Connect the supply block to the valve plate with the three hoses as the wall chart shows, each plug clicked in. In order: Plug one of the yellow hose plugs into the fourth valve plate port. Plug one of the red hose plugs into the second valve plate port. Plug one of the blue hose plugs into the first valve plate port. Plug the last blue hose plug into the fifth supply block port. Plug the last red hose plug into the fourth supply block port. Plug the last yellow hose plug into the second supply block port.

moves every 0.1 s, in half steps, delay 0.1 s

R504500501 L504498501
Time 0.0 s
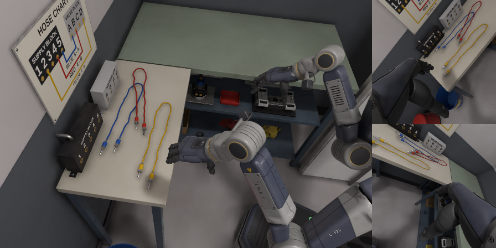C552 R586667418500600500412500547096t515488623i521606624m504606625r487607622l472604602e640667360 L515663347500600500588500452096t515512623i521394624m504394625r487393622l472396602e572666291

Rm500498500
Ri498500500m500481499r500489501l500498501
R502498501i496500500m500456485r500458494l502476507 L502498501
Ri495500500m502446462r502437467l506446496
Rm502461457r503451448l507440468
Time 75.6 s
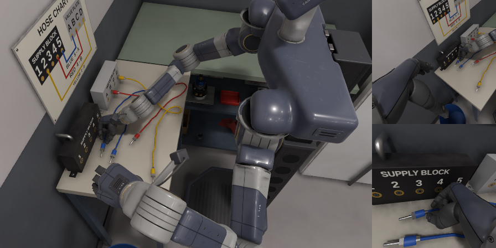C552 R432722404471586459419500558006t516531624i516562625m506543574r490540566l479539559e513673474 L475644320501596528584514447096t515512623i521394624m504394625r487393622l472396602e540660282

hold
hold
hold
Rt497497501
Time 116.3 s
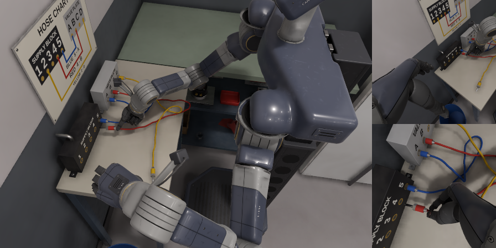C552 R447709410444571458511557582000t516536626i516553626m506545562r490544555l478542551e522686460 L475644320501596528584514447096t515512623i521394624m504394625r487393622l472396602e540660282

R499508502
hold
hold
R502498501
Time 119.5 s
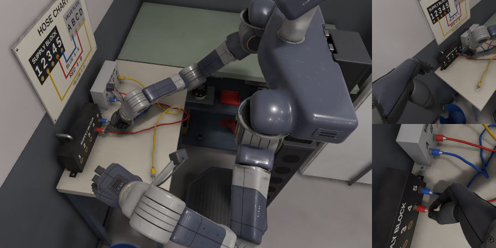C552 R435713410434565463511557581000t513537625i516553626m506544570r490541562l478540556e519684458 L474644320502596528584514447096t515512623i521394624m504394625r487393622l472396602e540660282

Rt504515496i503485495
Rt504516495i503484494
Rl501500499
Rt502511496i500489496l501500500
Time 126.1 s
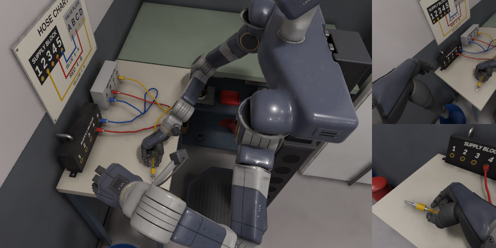C552 R482722377503586450400500494004t516533624i516561625m506544575r490540566l478539560e533688479 L475644320501596528584514447096t515512623i521394624m504394625r487393622l472396602e540660282

hold
Rt498505500i500495500
Rt498506500i500495500
Rt498507500i500495500
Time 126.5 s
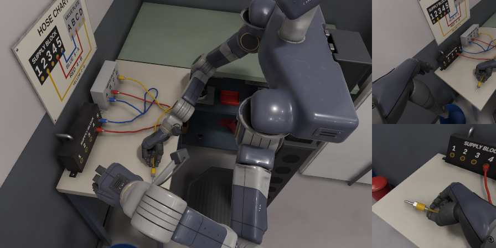C552 R482722377504586450400501494000t517536625i516556626m506544575r490540566l478539560e533687479 L475644320501596528584514447096t515512623i521394624m504394625r487393622l472396602e540660282

Rt498509499i501494499
Rt498510498i501492498
Rt499513496i502489497m500500499
Rt501529488i505474489m500500497r500500497l501500498
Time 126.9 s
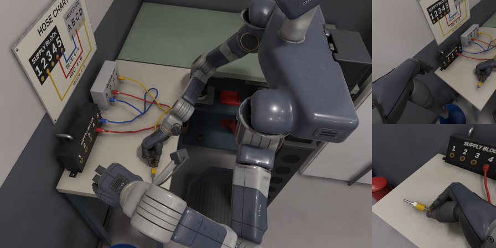C552 R482721377504586450400501494000t517537627i516554626m506544575r490540566l478539560e533687479 L475644320501596528584514447096t515512623i521394624m504394625r487393622l472396602e540660282

Rt503542478i508461478
Rt504546474i509458474m500500497r500500497l501500497
Rm500500497r500500497
Rm500500497r500500497l501500497
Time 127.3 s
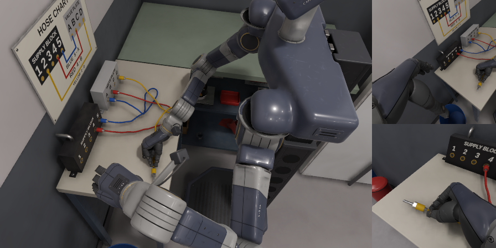C552 R482721377504586450400501494000t517538626i516553626m506544571r490540563l479539557e533687479 L475644320501596528584514447096t515512623i521394624m504394625r487393622l472396602e540660282

Rm500500497r500500497
R500502503m500500497r500500497l500500498
R500496503m500500497r500501497l500500498
R502480501m500500497l500501498
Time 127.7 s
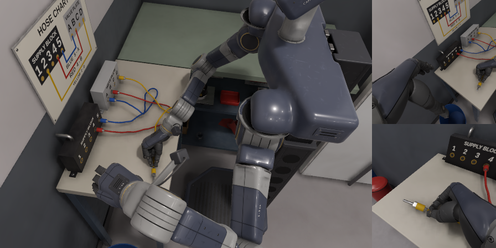C552 R482721377504587450400501494000t517538626i516553626m506544567r490540559l479539554e532687479 L475644320501596528584514447096t515512623i521394624m504394625r487393622l472396602e540660282

R503464500t504543477i508462477m500500497r500501498l500501498
R503460502t502535483i506468483m500500497r500501498l500501498
R503464502t501528489i504476490r500501498e480486503
R503478500t501526490i504478491m500501498l500501499
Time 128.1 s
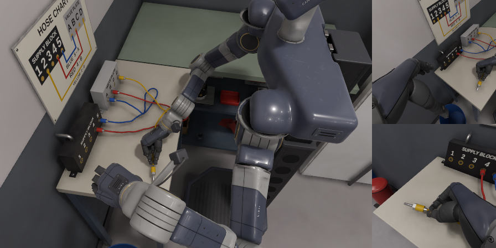C552 R482715377504587450400501494000t517537626i517553626m507544563r490541557l479540551e529685479 L475644320501596528584514447096t515512623i521394624m504394625r487393622l472396602e540660282

Rm500501499r499501499
Rm500501500r499502500l500501500
hold
Rr500501500
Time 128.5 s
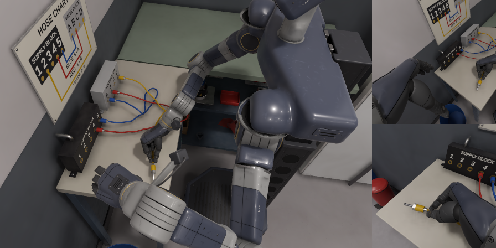C552 R482713377504587450400501494000t517537626i516553626m507545562r490543556l478542551e528685479 L475644320502596528584514447096t515512623i521394624m504394625r487393622l472396602e540660282

hold
R500496503
R495486504500510497500
R486474505500522493500
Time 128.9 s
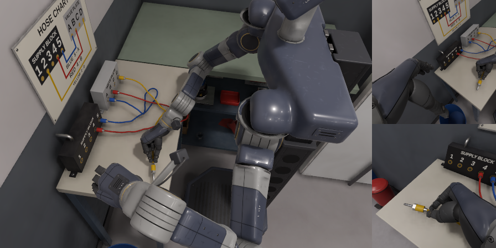C552 R481712377503587450400501495000t517537626i516553626m507545562r490543556l478542551e528685478 L475644320501596528584514447096t515512623i521394624m504394625r487393622l472396602e540660282

R483466507500530490500
R480464508498534489500
R480470508498534489500t501529489i505476490
R480480508497534490500t501527490i504478491e475490470
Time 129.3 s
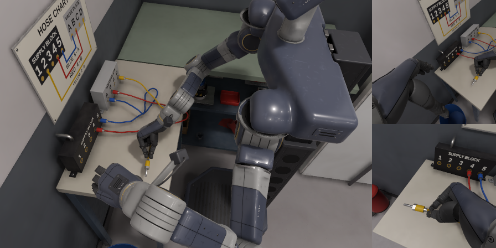C552 R477705379499586449402509519000t516537626i516553626m507545562r490543556l478542551e524684471 L475644320501596528584514447096t515512623i521394624m504394625r487393622l472396602e540660282

R477488508495536489500e480492473
R477494508495536489500e486494472
R480498508494534491500e489496475
R480500508494534491500
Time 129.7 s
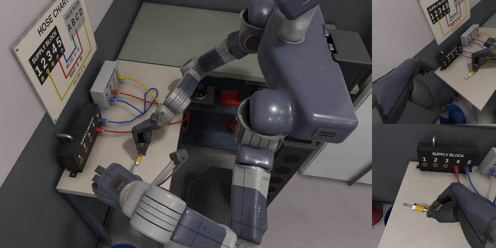C552 R471703380492585448412518544000t516537626i517553626m507545562r490543556l478542551e520683465 L475644320502596528584514447096t515512623i521394624m504394625r487393622l472396602e540660282

R480500508493534490500
R480500508493534490500
R480498508494534491500
R480498508494534491500
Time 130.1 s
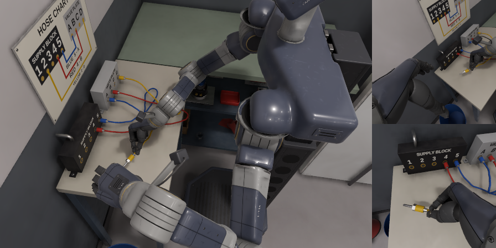C552 R466703381484583446428528564000t516537626i517553626m507545562r490543556l478542551e518682459 L475644320501596528584514447096t515512623i521394624m504394625r487393622l472396602e540660282

R480500508493536493500
R480500508490536493500e490492480
R480498508489534495500e490492483
R480498508491534496500e493494483
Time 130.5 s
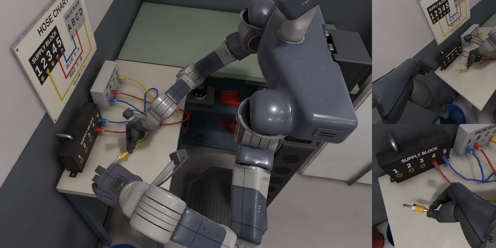C552 R460703383475581447450536579000t516537626i517553626m507545562r490543556l478542551e516681454 L475644320501596528584514447096t515512623i521394624m504394625r487393622l472396602e540660282

R480500508491534496500e495494479
R480500508489534495500e494492481
R480500508488534496500
R481500506490534497500
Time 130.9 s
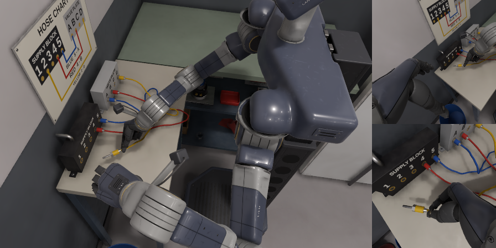C552 R455704384464578449473544586000t516537626i517553626m507545562r490543556l478542551e515679450 L475644320501596528584514447096t515512623i521394624m504394625r487393622l472396602e540660282

R480502508488536499500
R481506506488536499500
R481508506488534499500
R481508506488530499500
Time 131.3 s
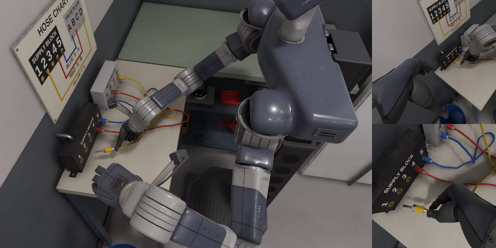C552 R449705385451574454498552585000t516537626i517553626m507545562r490543556l478542551e515679445 L475644320501596528584514447096t515512623i521394624m504394625r487393622l472396602e540660282

R481512506490524500500
R481518506494518501500
R484518505
R489516505499502502500
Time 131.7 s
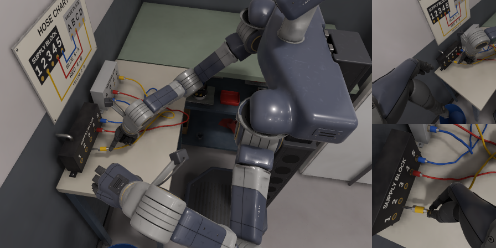C552 R444708387444572458512557581000t516537626i517553626m507545562r490543556l478542551e514678443 L475644320501596528584514447096t515512623i521394624m504394625r487393622l472396602e540660282

R495510504
hold
hold
hold
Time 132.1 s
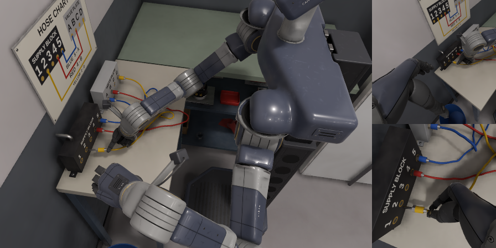C552 R443710387444571458512557581000t516537626i517553626m507545562r490543556l478542551e515678443 L475644320501596528584514447096t515512623i521394624m504394625r487393622l472396602e540660282

hold
hold
hold
hold
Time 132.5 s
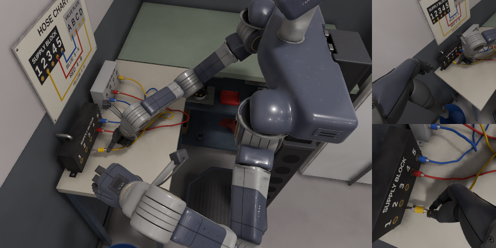C552 R443710387444571458512557581000t516537626i517553626m507545562r490543556l478542551e515678443 L475644320501596528584514447096t515512623i521394624m504394625r487393622l472396602e540660282

R501502506
R497506510
R493508510
R491506509
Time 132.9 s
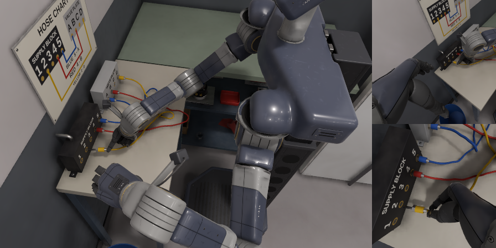C552 R442711388444571458512557581000t516537626i517553626m507545562r490543556l478542551e515679444 L475644320501596528584514447096t515512623i521394624m504394625r487393622l472396602e540660282

R489502505500502500500
R488500499500506503500
R490500490501512506500
R489502485500516507500
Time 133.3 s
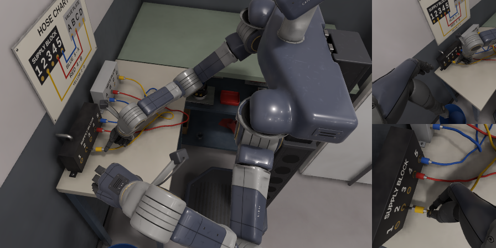C552 R439712388442571460514557581000t516537626i517553626m507545562r490543556l478542551e514677441 L475644320501596528584514447096t515512623i521394624m504394625r487393622l472396602e540660282

R484502488500516507500
R479502495501512506500
R473500500t502531487i505474488
R466498505t503534485i506470485
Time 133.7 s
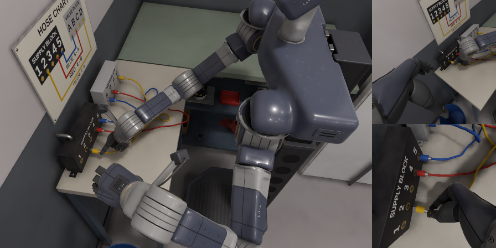C552 R435713385435569467519557580000t515537626i516553626m507545562r490543556l478542551e512674437 L475644320501596528584514447096t515512623i521394624m504394625r487393622l472396602e540660282

R465500507t504538482i507467482
R464498509t505541479i508463479
R470498508t504540480i507464480m500500501
Rt503535484i506469484r500500501
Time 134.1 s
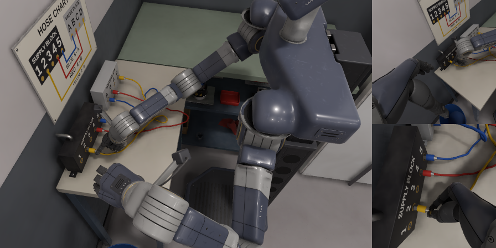C552 R431714386436569467520557580000t515538626i516553626m507545562r490543556l478542551e511672435 L475644320501596528584514447096t515512623i521394624m504394625r487393622l472396602e540660282

Rt502531487i505473487m500499502l501500501
Rt502527490i504477490m500499502r500499502l501499502
Rt502528489i505476489m500499503r500499502
R485500507t502527490i504476490
